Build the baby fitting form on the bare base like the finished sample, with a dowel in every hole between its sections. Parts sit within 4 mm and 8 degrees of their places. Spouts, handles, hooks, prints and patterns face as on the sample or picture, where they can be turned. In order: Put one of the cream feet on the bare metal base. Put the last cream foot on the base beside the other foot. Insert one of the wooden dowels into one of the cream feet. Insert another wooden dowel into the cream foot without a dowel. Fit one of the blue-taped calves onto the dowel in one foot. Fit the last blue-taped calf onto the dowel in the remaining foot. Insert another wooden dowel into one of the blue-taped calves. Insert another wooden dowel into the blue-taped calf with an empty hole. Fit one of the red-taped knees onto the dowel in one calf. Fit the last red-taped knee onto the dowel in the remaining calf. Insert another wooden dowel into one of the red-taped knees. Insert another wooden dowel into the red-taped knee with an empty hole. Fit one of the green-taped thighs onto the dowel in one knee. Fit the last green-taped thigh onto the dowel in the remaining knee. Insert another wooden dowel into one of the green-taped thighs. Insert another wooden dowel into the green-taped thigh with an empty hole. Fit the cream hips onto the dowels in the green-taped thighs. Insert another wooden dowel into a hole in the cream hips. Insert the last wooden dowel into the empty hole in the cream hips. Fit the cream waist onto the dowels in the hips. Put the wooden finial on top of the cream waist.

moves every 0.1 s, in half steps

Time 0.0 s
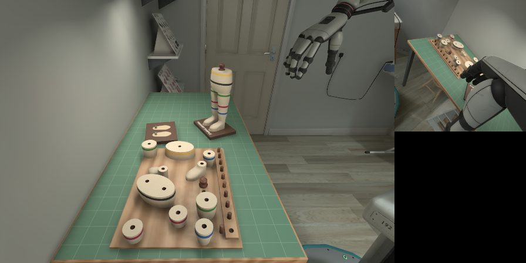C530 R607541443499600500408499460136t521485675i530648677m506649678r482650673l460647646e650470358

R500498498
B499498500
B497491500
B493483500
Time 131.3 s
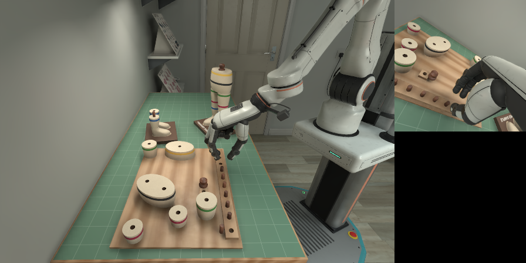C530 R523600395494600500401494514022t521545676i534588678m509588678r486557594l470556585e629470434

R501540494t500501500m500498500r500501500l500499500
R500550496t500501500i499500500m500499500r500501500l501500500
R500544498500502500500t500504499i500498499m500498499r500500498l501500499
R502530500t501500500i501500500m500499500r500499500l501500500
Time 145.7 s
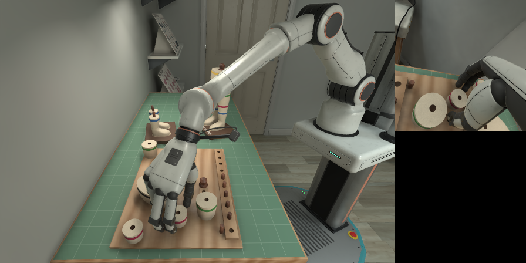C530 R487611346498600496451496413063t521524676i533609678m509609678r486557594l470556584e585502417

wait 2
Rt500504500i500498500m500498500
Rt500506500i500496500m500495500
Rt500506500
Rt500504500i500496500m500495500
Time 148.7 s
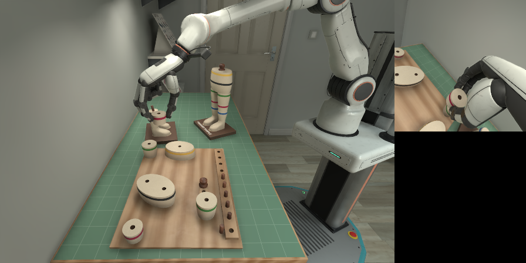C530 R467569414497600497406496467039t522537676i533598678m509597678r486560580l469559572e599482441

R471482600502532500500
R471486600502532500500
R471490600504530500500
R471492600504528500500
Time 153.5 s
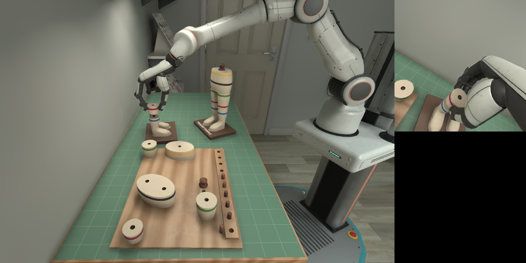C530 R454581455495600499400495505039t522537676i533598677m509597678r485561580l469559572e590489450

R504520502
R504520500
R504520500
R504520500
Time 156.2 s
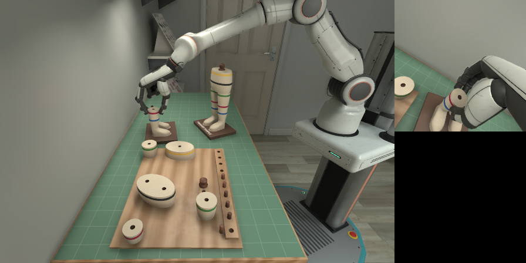C530 R454585455495600499400495505040t522536676i534598678m509597678r485561580l469559572e589490451

Rt500498500i500502500m500502500
R504496500t500498500i500502500m500502500
R504492500t500498500i500503500m500503500r501500500l499500500
R502482500t500492500i500508500m500509500r501499502l499499502
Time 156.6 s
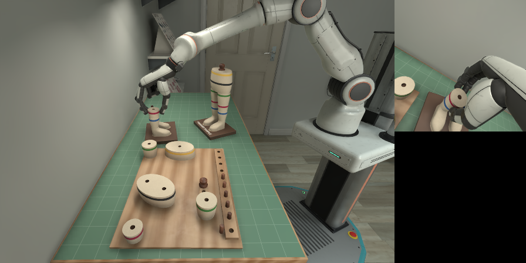C530 R454585455496600499400496505046t522533676i534601678m509600678r486561580l468559572e589490451

R502470498t500491500i500509500m500510500r501499505l501497507
R503462488i500506500m500507500r500498505l501498505
R504464474i500501500m500502500r499498509l502498507
R505476444r499500506l501500504
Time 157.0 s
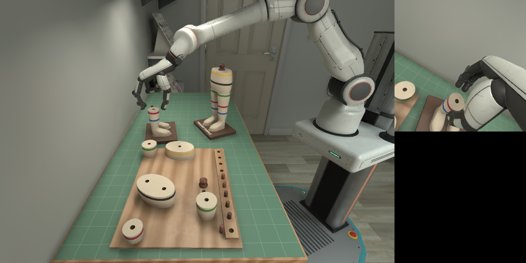C530 R454578452495600499400495505063t521525676i534609678m509609678r486558586l469557579e591489450

R506492416r499500505l500501504
R507502398500498500500r500500503l500500502
R510506392500496500500l501499503
R510508392500494500500r500499502
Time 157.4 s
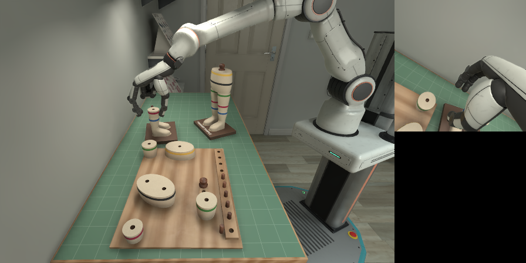C530 R455578432496600499400496504063t521524676i534608678m509609678r486558592l469556583e591488442

R510512390500492500500r500499502
R508514394500490500500
R510514394500490500500
R510516394498488500500
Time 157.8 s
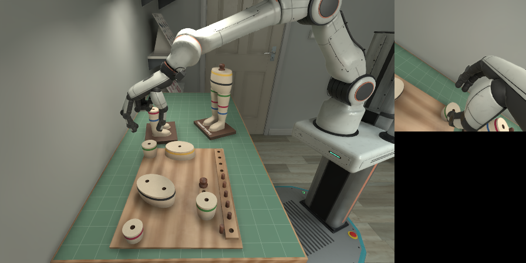C530 R456582408496600499400496497063t521524676i534608678m509609678r486557594l470556585e590490434

R508514394498486500500
R507518396500486500500
R510518394500486500500
R510520394498486500500
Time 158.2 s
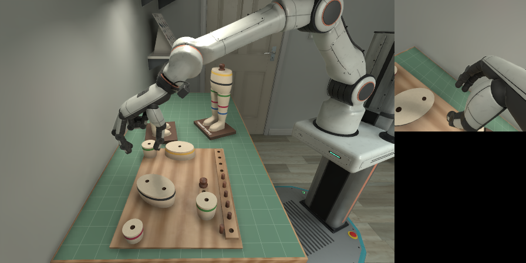C530 R458586384497600500401497486063t522524676i534608678m509609678r486557594l470556585e587495425

R507520396498486500500
R508522394498488500500
R510522394498490500500
R509524396498490502500
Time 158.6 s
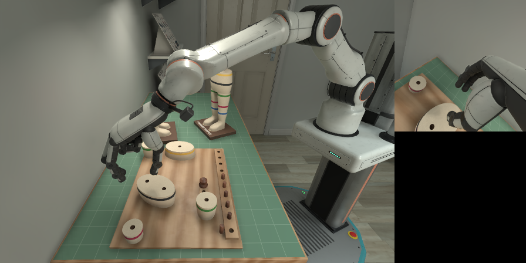C530 R459591361498600499403498477063t522524676i534608678m509609678r486557594l470556585e584504415

R507526396498492502500
R507528404498494502500
R508528414
R506524438498498500500
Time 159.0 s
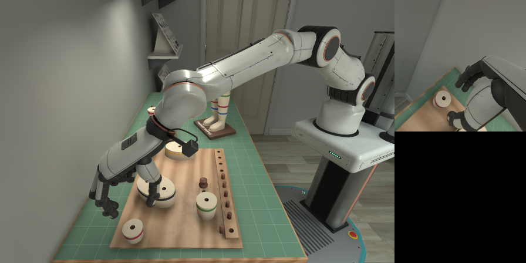C530 R460597339498600499404498473063t522524676i534608678m509609678r486557594l470556585e581516405

R503518462
R501508484498498502500
hold
hold
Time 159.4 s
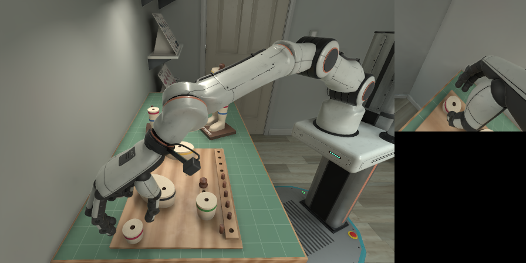C530 R460600333498600499404497472063t522524676i534608678m509609678r486557594l470556585e580521402

hold
hold
hold
R502498504
R499498506
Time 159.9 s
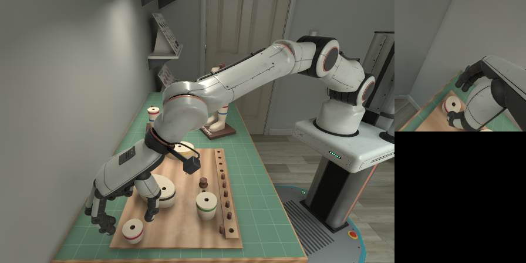C530 R460600333497600498404497472063t522524676i534608678m509609678r486557594l470556585e580521402

hold
hold
hold
R504508504
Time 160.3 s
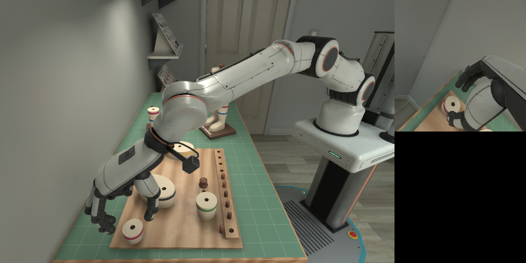C530 R460600334497600498404497472063t522524676i534608678m509609678r486557594l470556585e580521402

R503518508
R503532508
R503538506
R504536504
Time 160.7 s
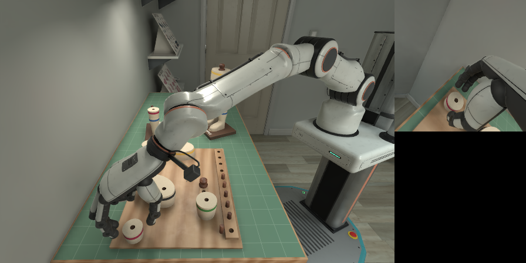C530 R461607335498600498404497472063t522524676i534608678m509609678r486557594l470556585e579521403

R502522504
R502508502500500502500
R502502502
hold
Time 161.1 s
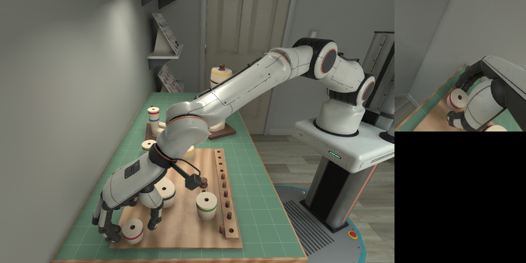C530 R461611335497600499404497472063t522524676i534608678m509609678r486557594l470556585e579522402

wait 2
Rt500502500i500498500m500497500
Rt500504500i500496500m500495500
Rt500504500i500496500m500495500
Rt500504500i500496500m500495500
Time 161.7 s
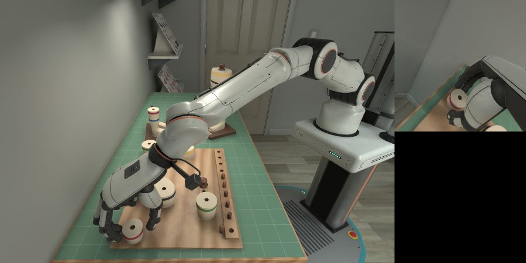C530 R461611335497600499404497472055t522528676i534604678m509604678r486557594l470556585e579522402

Rt500503500i500496500m500495500
Rt500503500i500496500m500495500
Rt500503500i500496500m500495500
Rt500503500i500496500m500495500
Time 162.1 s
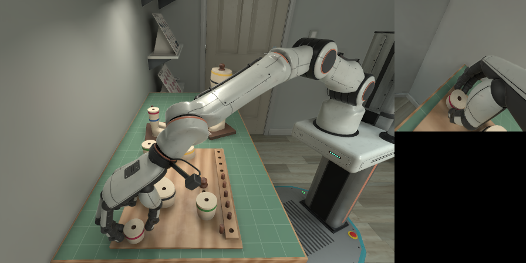C530 R461610335497600499404497472046t522531676i534599678m509598678r486557594l470556585e579522402

Rt499504500i500496500m500495500
R502494502i500496500m500499500
R501482506t500499500i500496500
R501466514i500496500
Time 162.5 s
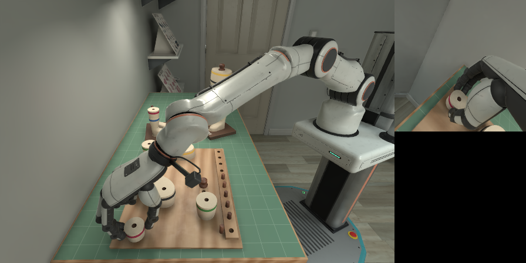C530 R460608336497600499404496472043t521531677i534595678m509597678r486557594l470556585e579521403

R497446538t501507499i500499500m500496499r500500499l500500499
R496438562t501515497i499497499m500493498r500500496l501500496
R492436584500502500500t501521496i499495498m499491497
R494440594500504498500t501518496i499493498r500500496l501501496
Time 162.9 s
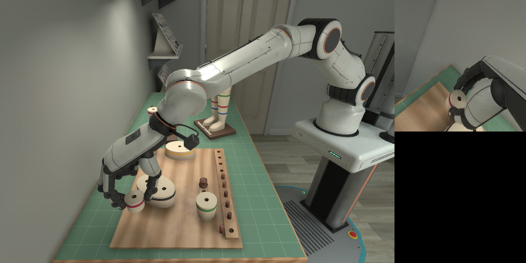C530 R459596350496600498404496473040t522534676i534595678m509596678r486557590l470556581e582510409

R491446600500504498500i499492498m499490497r500500496l501501496
R491452598500504498500m500490497r500501496
R493454602502506498500r500501496l500501497
R493458600502508498500r500501496l500501497
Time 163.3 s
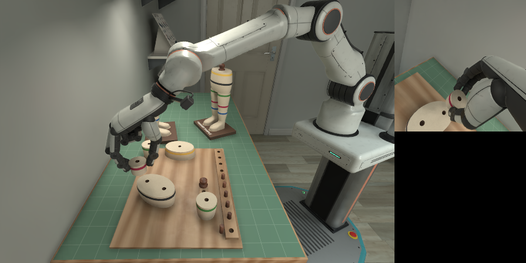C530 R458585371497600498403496476040t522534676i534595678m509595678r486558585l470557577e585500420

R493460602500508500500
R492462606500510500500r500501496l500501497
R492462606502510498500
R491466602502512498500
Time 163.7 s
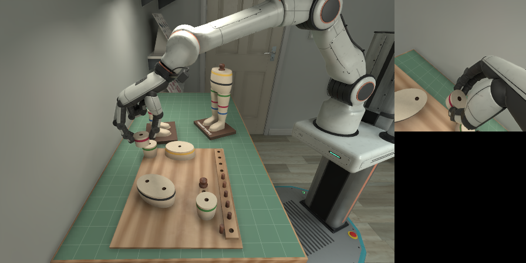C530 R456577394497600499401496484040t522534676i534595678m509595678r486559581l469559574e588493429

R491468604502512500500t500517496r499502498l500501498
R493472604502512498500
R492472606502512498500
R492474608502512500500
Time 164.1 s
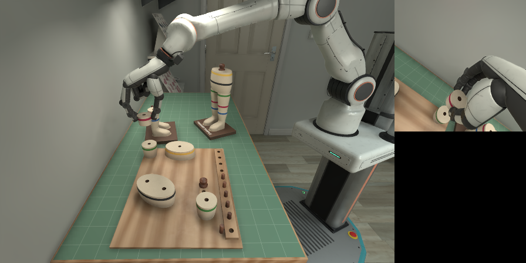C530 R454571417497600499400497493040t521534676i534595678m509595678r486560579l469560572e590490437

R492476608500512500500
R492478606500510500500
R492482606502508500500
R492484608502508500500
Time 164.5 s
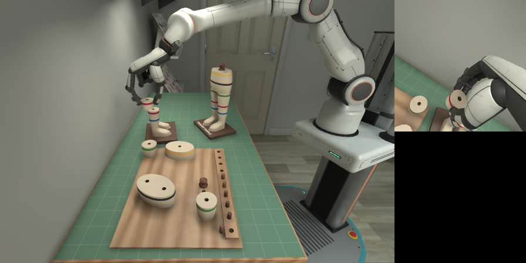C530 R452567441497600499400497500040t521534676i534595678m509595678r486560579l469560572e590489445

R492488608502508500500
R492490608502506500500
R493494602500504500500
R494496590500504500500
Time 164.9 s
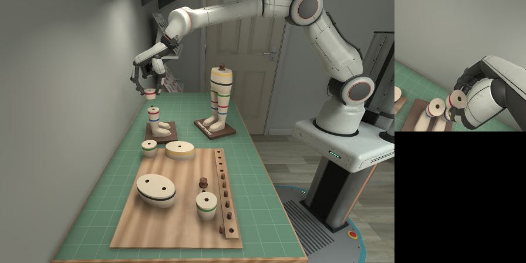C530 R450566464497600499400497504040t521534676i534595678m509595678r486560579l469560572e588491453

R496500570
R498498544
R500498520
R504498504
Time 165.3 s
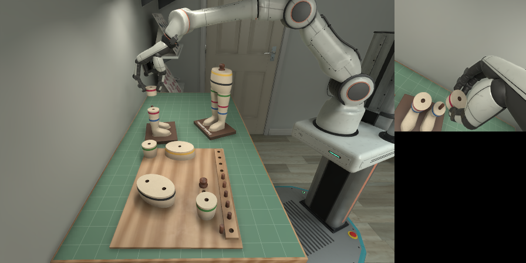C530 R449566472497600499400497505040t521534676i534595678m509595678r486560579l469560572e586494457

hold
hold
hold
hold
R502498496
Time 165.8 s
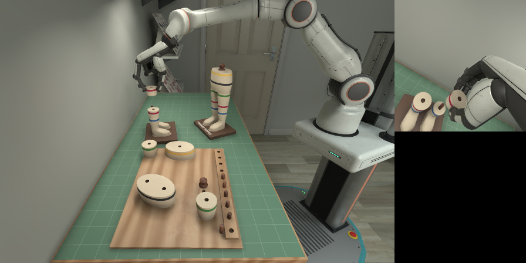C530 R450566472497600500400497505040t521534676i534595678m509595678r486560579l469560572e586493457

hold
hold
R504496498
hold
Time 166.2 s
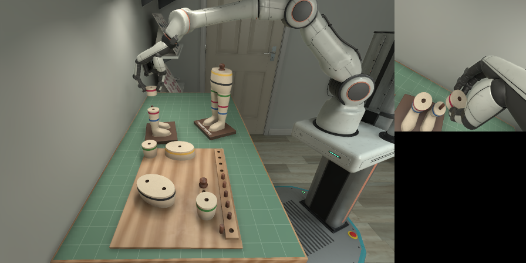C530 R450566472497600500400497505040t521534676i534595678m509595678r486560579l469560572e587493457

hold
R501510494
R499522490
R499538488502500500500
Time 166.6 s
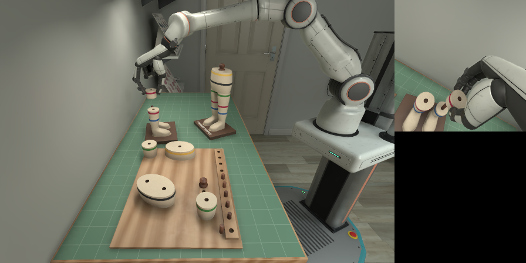C530 R449570471497600500400497505040t521534676i534595678m509595678r486560579l469560572e586494456

R501544490502500502500
R503540494502500502500
R504526498
R504512500
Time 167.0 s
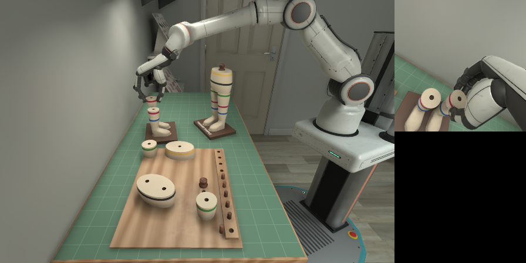C530 R449578470496600501400496505040t521534676i534595678m509595678r486560579l469560572e585494456

R502502500
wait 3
R502498500
R500502500
R502506500
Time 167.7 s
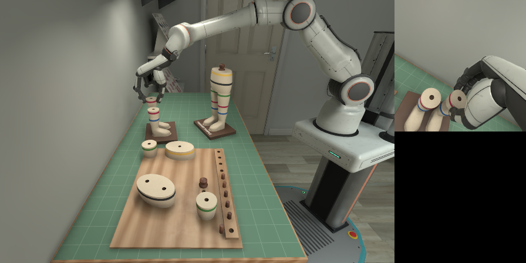C530 R449578470496600501400496505040t521534676i534595678m509595678r486560579l469560572e585495456

R502508500
R502506500
R502506500
hold
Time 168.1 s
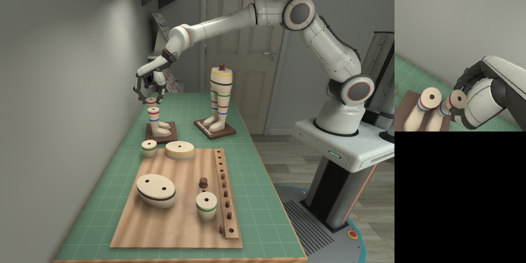C530 R449579470496600501400496505040t521534676i534595678m509595678r486560579l469560572e585495456

hold
R502498498
hold
hold
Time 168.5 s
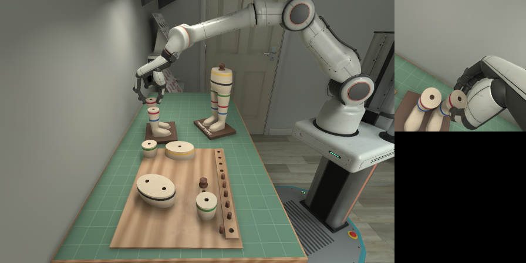C530 R449579470496600501400496505040t521534676i534595678m509595678r486560579l469560572e584495456

R504498500
hold
hold
R504500498
R506506499
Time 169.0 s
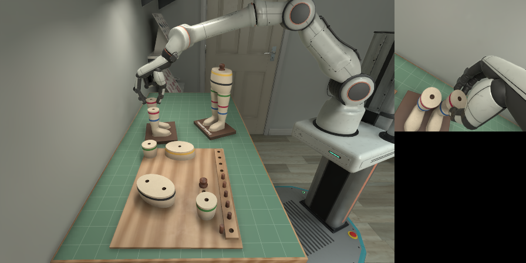C530 R449579470496600501400496505040t521534676i534595678m509595678r486560579l469560572e585495456

R506510501
R508514501
R508518501
R508522501
